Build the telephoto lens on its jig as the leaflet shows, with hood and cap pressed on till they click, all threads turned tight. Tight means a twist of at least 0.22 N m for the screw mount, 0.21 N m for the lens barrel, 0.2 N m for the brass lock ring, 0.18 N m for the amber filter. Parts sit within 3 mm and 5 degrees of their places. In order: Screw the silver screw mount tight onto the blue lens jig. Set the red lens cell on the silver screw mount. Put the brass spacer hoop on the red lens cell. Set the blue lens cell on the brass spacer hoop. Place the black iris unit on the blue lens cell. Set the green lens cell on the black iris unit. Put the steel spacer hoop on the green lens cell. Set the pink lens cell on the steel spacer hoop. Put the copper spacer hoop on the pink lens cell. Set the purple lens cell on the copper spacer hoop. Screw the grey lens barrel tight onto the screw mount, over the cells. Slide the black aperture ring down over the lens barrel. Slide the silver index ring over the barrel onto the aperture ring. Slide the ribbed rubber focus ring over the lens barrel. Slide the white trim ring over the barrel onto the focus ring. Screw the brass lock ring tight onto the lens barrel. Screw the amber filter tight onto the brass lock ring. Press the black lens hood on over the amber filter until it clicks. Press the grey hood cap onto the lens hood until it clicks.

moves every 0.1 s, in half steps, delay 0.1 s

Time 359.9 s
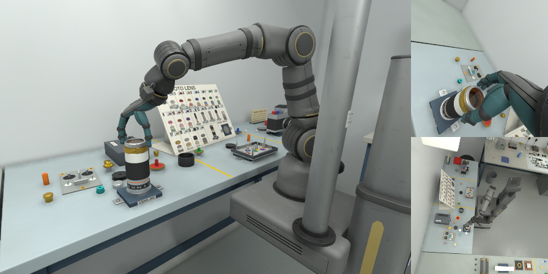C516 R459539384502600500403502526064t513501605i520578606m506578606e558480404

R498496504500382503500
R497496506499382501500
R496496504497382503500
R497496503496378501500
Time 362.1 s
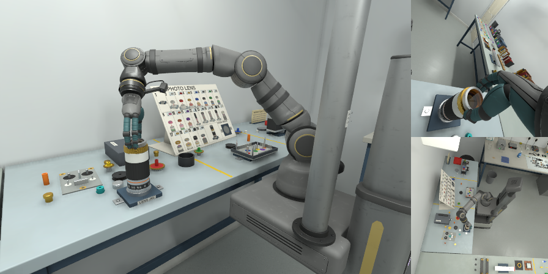C516 R458538384500600500507500400050t513507605i520571606m505569606e532494416

Rt500499500
Ri500496500
Ri500496500
Ri500496500
Rt500504500i500499500m500497499
Rt500515499i499494499m500492498
Rt501525496i499489498m500488497
Rt502528495i499486498m500486497
R501498501500502500500t502528494i499485497m500485496
R501498501500532500500i498484497m500484496
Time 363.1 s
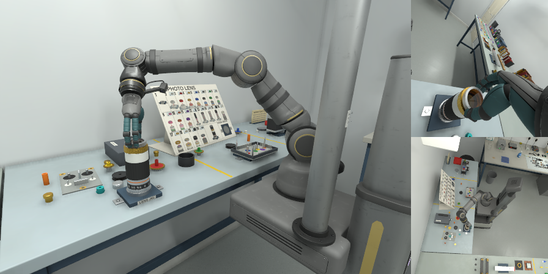C516 R458538384500600500507500400046t513509605i521567605m505568605e532494416

R501498501500574500500
R501498501500608500500t502528494
R503498503500624500500
R503498503500628500500
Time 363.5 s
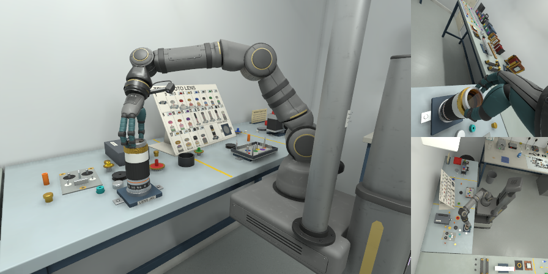C516 R458538384500600500475500403045t513509605i521566605m505567605e540488414

R503500503500628500500
R503500503500626503500
R503500503500622503500
R503498503500618503500
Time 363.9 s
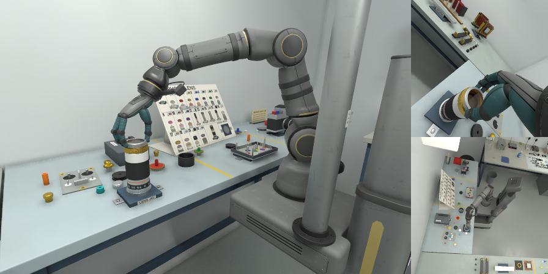C516 R458538384501600501412501452045t512509605i521567605m505568605e558480407

R503498503500616500500
R504500502500618500500
R504498502501624501500
R503498503501628501500
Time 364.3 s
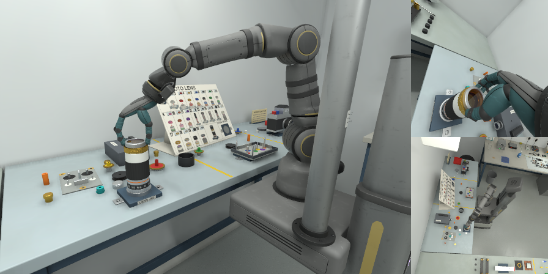C516 R458538384501600499400501508045t512510604i521567605m505568605e560479404

R501498501503630503500
R501498501503632500500
R503498500503632500500
R503498500503612500500t504527494
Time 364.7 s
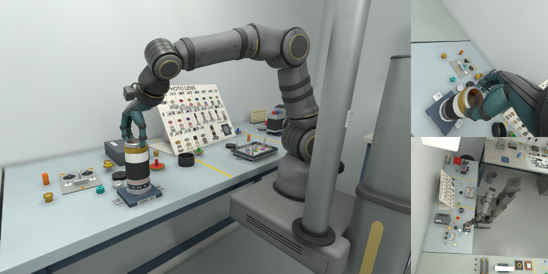C516 R458538384500600499439501579045t513510604i521568605m505568605e546485397

R503498500503572500500
hold
R503498500501512499500
R503500500
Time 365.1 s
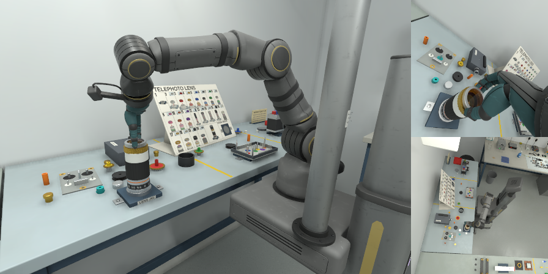C516 R458538384500600500474500597045t514510605i521568605m505568605e539489394

hold
Rt501522496i498487498m500487497
R503498500500498500500t500509499i499495499m500495499
R503498500500494500500t500499500i500501500m500501500
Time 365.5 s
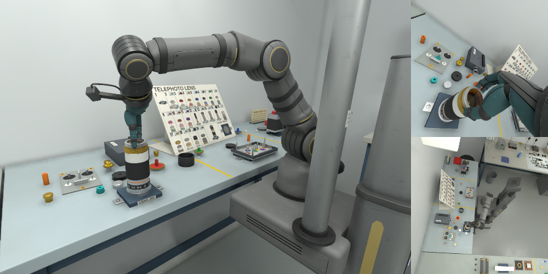C516 R458538384500600500476500597046t515510605i521568605m505568605e539490393

R503498500500490500500t500499500i500501500m500501500
R503498500500484500500t500498500i500501500m500501500
R501500501500454500500t500498500i500501500m500502500
R501498501500418500500t500494500i500504500m500504500
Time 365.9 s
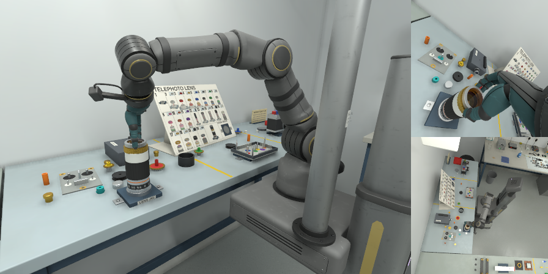C516 R459538384500600501469500595050t515508605i521571605m505570605e540489394

R501498501500390500500t499492500i499509500m500509500
R501498501500378500500t498494500i499508500m500507500
R501498501500376500500t498498500i499503500m500503500
R501498501500376500500
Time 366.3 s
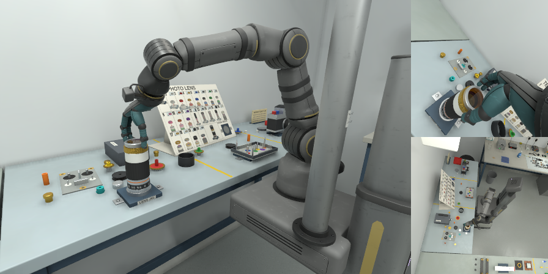C516 R459539384501600500415501553065t513501605i520579605m505578605e554481401

R500498503499378501500
R500496506499382501500
R497496506499384501500
R498496504499384501500
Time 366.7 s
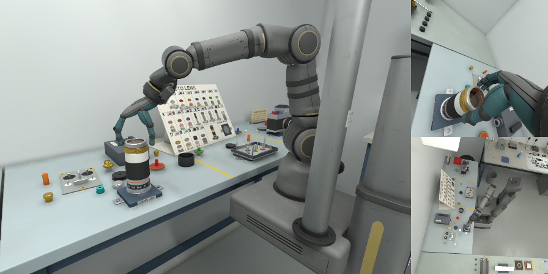C516 R459539384502600501401502487064t513501605i520578605m505578605e560479406

R497496503497380503500
R499496501497376503500
R499496501496372501500e420530534
R499498501497372500500
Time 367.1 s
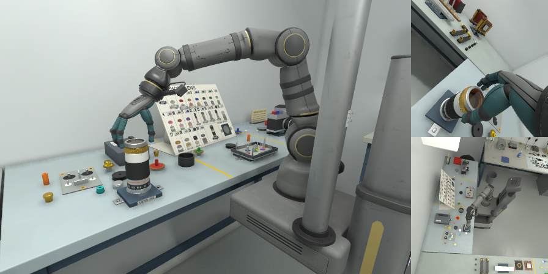C516 R459539384501600501425501434064t513501605i520578605m505578605e555480409

R499498501497372500500
R500500503499374501500
R501500504499400501500
R501500504499438499500
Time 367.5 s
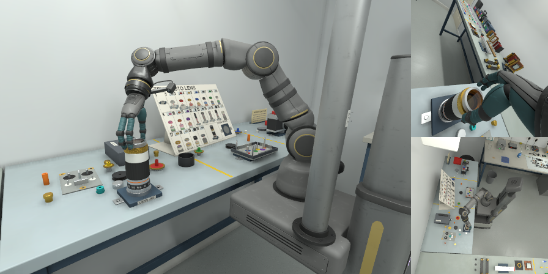C516 R458538384500600500495500400064t513501605i520578605m505578605e535492415

hold
R503498503500492500500
hold
hold
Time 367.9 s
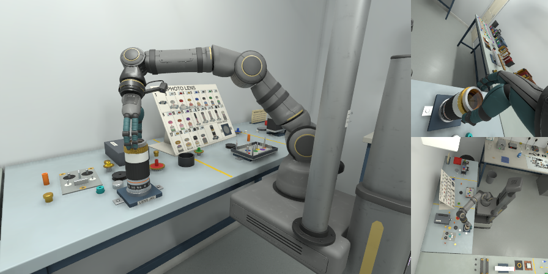C516 R458538384500600500507500400064t513501605i520578605m505578605e532494415

hold
R501500501t500503500i500496500m501497500
Rt500504500i500495500m501495500
Rt500504500i500495500
Rt500504500i500495500m500495500
Rt500504500i500495500m500495500
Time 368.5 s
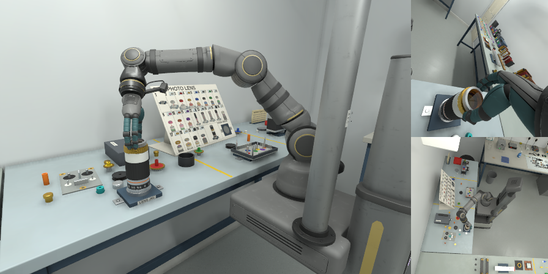C516 R458538384500600500507500400056t513505605i520573605m506573605e532494415

Rt500504500i500495500m500495500
Rt500504500i500495500m500495500
Rt499500500i500499500m500499500
Rt500511500i500495500m500495499
Rt501522497i499491499m499491497
R501498501500510500500t502529494i499487498m499487496
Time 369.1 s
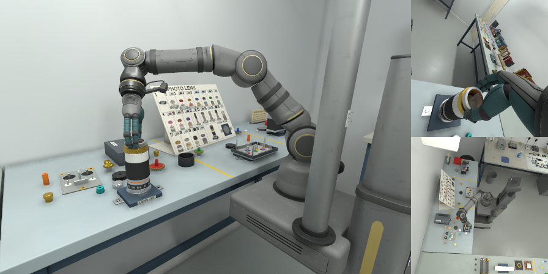C516 R458538384500600500507500400047t513508605i520568605m506568605e532494415

R501498501500544500500i499487498
R501498501500584500500t503528494i499485498m500486497
R501498501500612500500
R501498501500626500500
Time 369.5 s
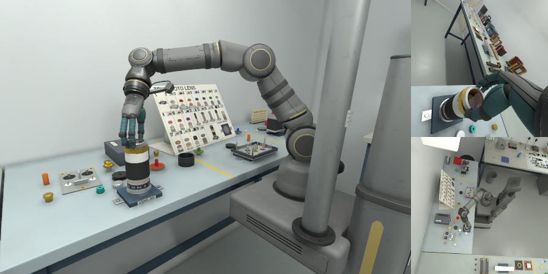C516 R458539384500600501479501402046t512509605i520567605m505568605e537490415

R503498503499628501500
R503498503499628501500
R503498503499626501500
R503500503501622501500
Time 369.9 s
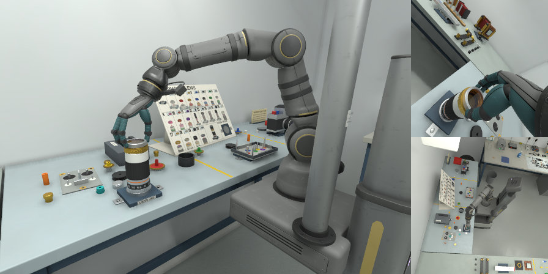C516 R458539384501600500419501441046t511509605i521567605m506568605e553481409

R503500503501620501500
R503500503501618501500
R503500503501620501500
R503500503501624501500
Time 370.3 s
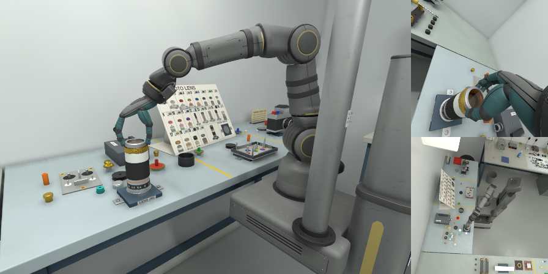C516 R458538384501600500401501514046t511511604i521568606m506569605e560479404

R501500504501630501500t506526494i497484497m499483496
R501500504501632501500
R503498503503632500500
R501498501501630499500
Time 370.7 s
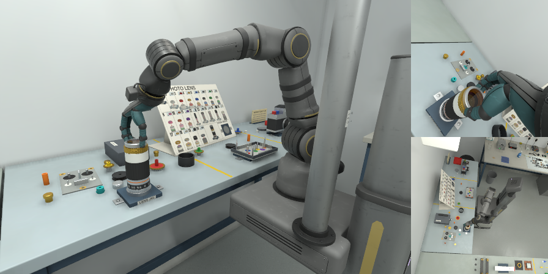C516 R458539384500600499429501570046t515510605i520568605m506568605e553482401

R503498500501602499500t501527494m499485497
R503498500501560499500
hold
R506498500501508499500
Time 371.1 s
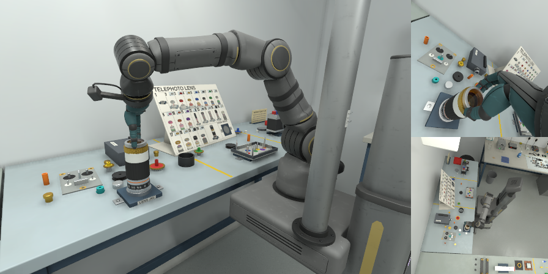C516 R458538384500600500474500597046t515509605i520568605m505568605e540489394

hold
hold
R503498500500500500500
Rt500518497i499490499m500491498
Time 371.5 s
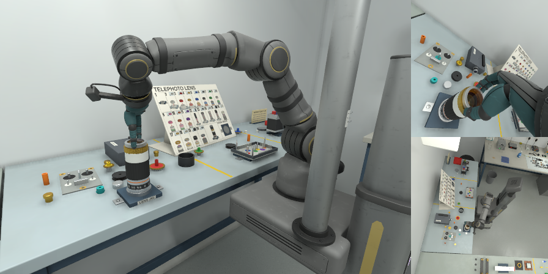C516 R458539384500600500476500597046t515509605i520568605m505568605e539490393

R503498500500496500500t500504500i500498500m500498500
R503498500500492500500t500499500i500501500m500501500
R503498500500488500500t500499500i500501500m500501500
R501500501499476499500t500498500i500501500m500502500
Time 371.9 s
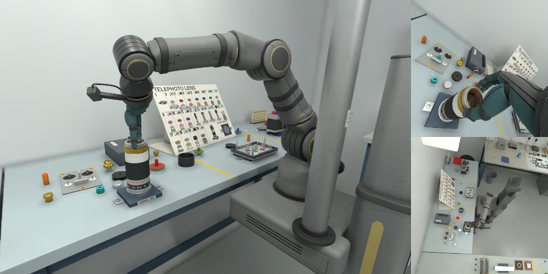C516 R458538384500600500473500596050t515508605i520570605m505570606e539489394

R501500501499444499500t500498500i500502500m500502500
R500498500500410500500t499494500i500506500m500506500
R501498501500386500500t499493500i500509500m500509500
R501498501500378500500t498495500i500505500m500506500
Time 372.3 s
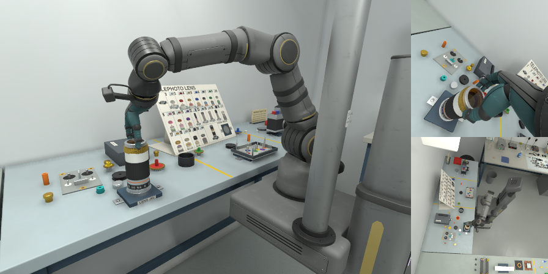C516 R458539384501600500436500576060t515503605i520576606m505575606e548483399

R503498503499376501500t498498500m500502500
R501498501499376501500i500499500
R500496503499378501500
R498496504500382503500t500501500
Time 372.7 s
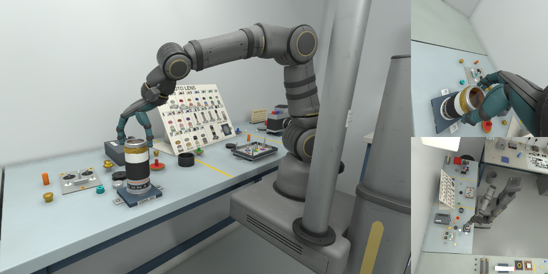C516 R459539384502600500403502524065t513501605i520578606m505578606e558480403

R497496506500384503500
R498496504497382503500
R497496503497378503500
R499496501496374501500
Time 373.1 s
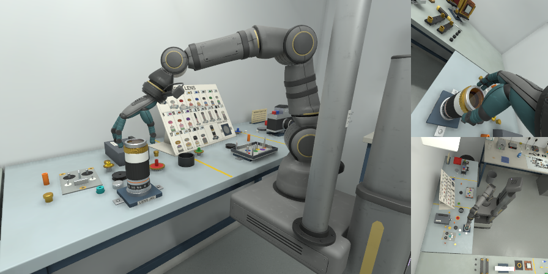C516 R459539384501600501409502459064t513501605i520578606m505578606e559479407

R499496501497372500500e416534533
R499496501497372500500
R499498501497372500500
R500500503499378501500
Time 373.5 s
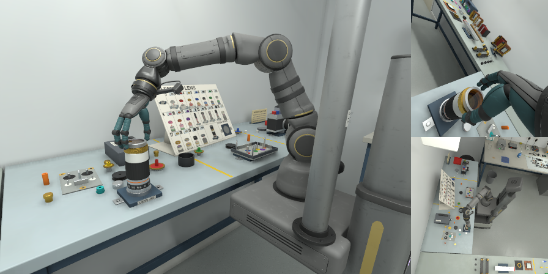C516 R458538384501600501459501409064t513501605i520578606m505578606e546484412

R501500504499410501500
hold
R503500503
hold
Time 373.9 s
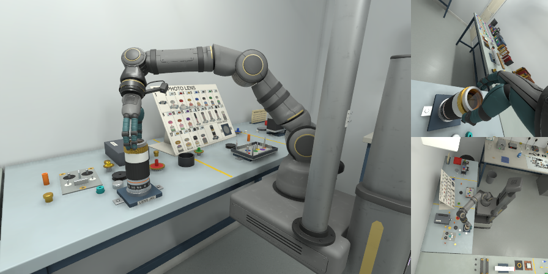C516 R458538384500600500507500400064t513501605i520578606m505578606e532494415

hold
hold
Rt500504500i500496500m500495500
hold
Rt500504500i500496500m500495500
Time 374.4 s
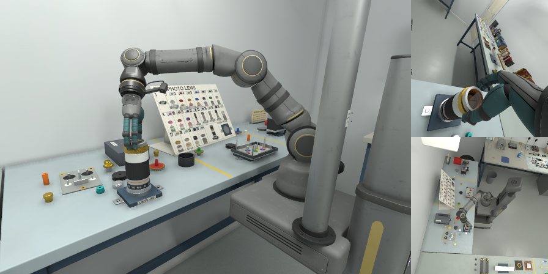C516 R458539384500600500507500400058t513504605i520575606m505574606e532494415

Rt500504500i500496500m500495500
Rt500504500i500496500m500495500
Rt499504500i500496500m500495500
Rt499504500i500496500m500494500
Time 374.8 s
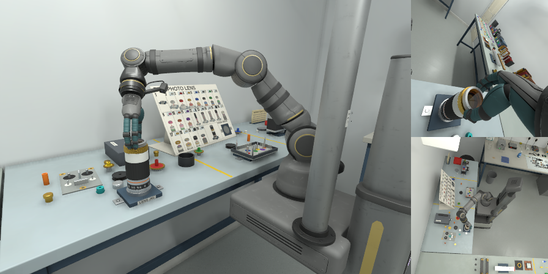C516 R458539384500600500507500400050t513507605i520570606m505569606e532494415

Rt500499500i500495500m500500499
hold
Rt500504500i500499500m500497499
Rt500516498i499494499m500491498
Rt501526495i499489498m500486497
R501498501500518500500t502528495i499487498m500485497
R501498501500556500500t502528494i499486498m500484496
R501498501500594500500t502528494
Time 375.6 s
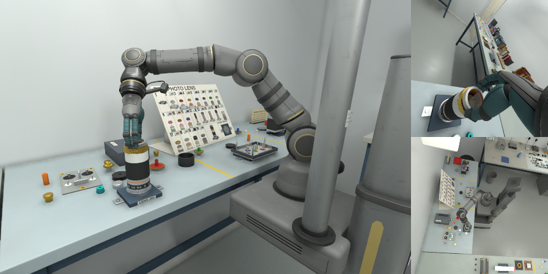C516 R458539384500600500497500400046t513509604i520567605m506567605e534492415

R503498503500618500500t502529494
R503498503500626500500
R501498504500628500500
R501500504500628500500
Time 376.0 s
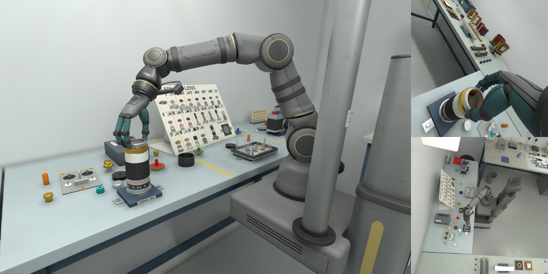C516 R458539384501600501441501419045t511509604i520566605m506568605e547484412

R501500504500624500500
R503500506501620501500t506529494
R503500506501618501500
R503500503501618501500
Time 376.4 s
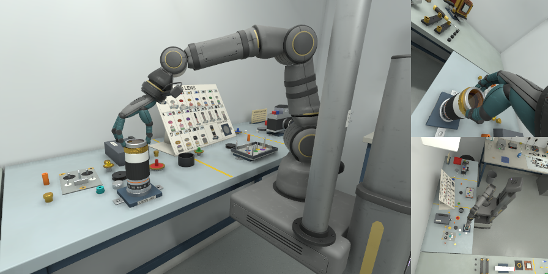C516 R458539384501600500401501485045t512510605i521567605m507569605e560479405

R503500503501622501500t505527494i498485497m498482496
R503500503501626501500
R503500503503630500500
R503500503503632500500
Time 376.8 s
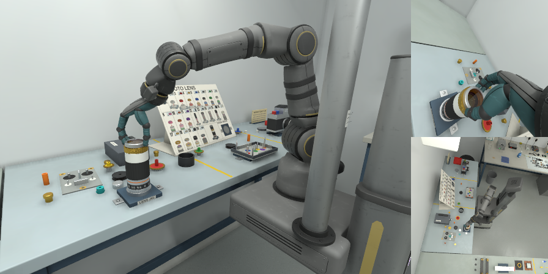C516 R458539384501600499410501544045t513510605i521568605m506569605e558480403

R501500501501632499500
R501500501501626499500
R503500500501590499500
R506500500501550499500
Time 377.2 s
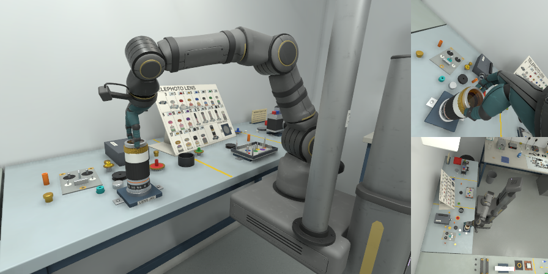C516 R458539384500600499462501593045t514510605i520567605m506568605e544486396

hold
hold
R503498500
hold
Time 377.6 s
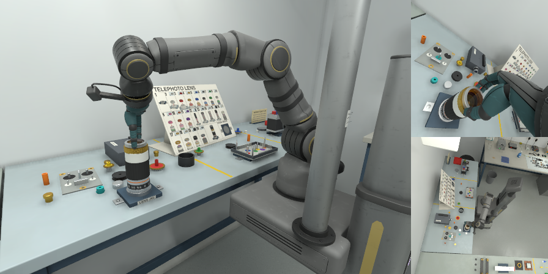C516 R458539384500600500476500597045t515510605i520567605m506568605e539489393

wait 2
R503498500501498499500t500515498i499493499m500492498
R503498500501494499500t501500500i500499500m500499500
R503498500500490500500t500499500i500501500m500501500
R503498500500482500500t500498500i500501500m500501500
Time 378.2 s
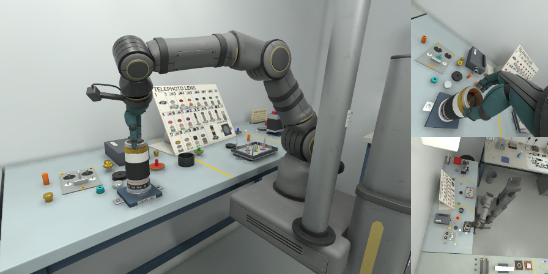C516 R458539384500600500473500596049t516508605i521569605m506569605e539489393

R501498501500450500500t499498500i500502500m500502500
R500498500500416500500t499498500i500502500m500502500
R501498501500388500500t499493500i500508500m500509500
R501500501500378500500t498494500i499509500m500510500
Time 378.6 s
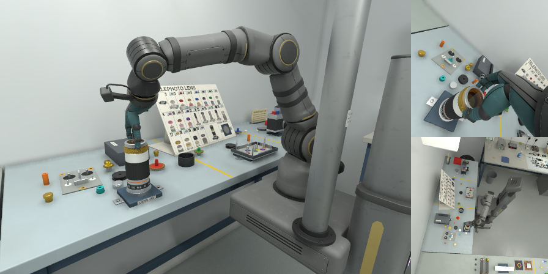C516 R458539384501600500438500579055t515505605i521573605m506573605e548484398

R501500501500376500500i499505500m500506500
R501498501499376501500t499499500m500501500
R500496503499378501500t499500500m500498500
R501496504499382501500i500499500
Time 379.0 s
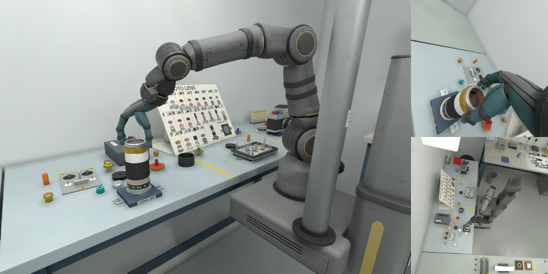C516 R459539384502600500404502527065t513501605i520578605m506579605e557480403

R498496504499384501500
R498496504499382501500
R497496503497378503500
R497496503497376503500
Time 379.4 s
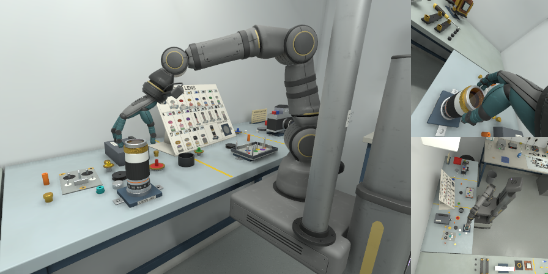C516 R459539384502600501408502462064t513501605i520577605m506577605e559479406

R497496503496374501500
R499496501496372501500e405546535
R499498501497372500500
R501500501497374500500
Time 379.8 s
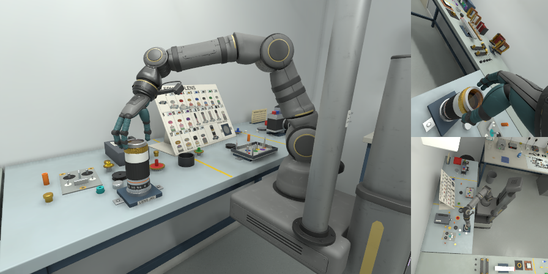C516 R459538384501600501456501410064t513501605i520577605m506577605e547484412

R501500504499402501500
R501500504497442500500
hold
hold
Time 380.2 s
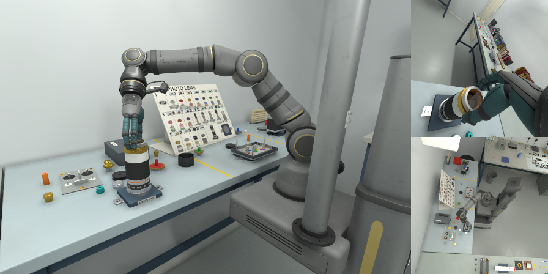C516 R458538384500600500507500400064t513501605i520577605m506577605e532494415

hold
hold
Rt500503500i500496500m500496500
Rt500504500i500495500m500495500
Ri500495500m500495500
